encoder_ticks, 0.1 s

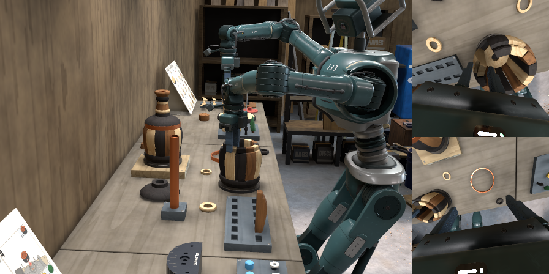R joints 130 47 -122 95 -64 88 -141, 468 -268 309, -1 0 -100, 0 -100 0, 110. L joints 100 27 -107 102 97 -77 -136, 434 77 159, 0 0 -100, -48 -87 0, 34. Torso joints 413. Base. Camera 416 1632 634, 7 -96 -27, -100 -8 2
3526,2588,658,3131,1321,3045,449,110,3191,2352,834,3212,3151,1177,505,34,413,0,0,2048

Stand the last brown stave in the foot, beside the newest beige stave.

3525,2588,657,3132,1321,3044,450,110,3203,2351,830,3213,3162,1177,504,34,414,0,0,2048
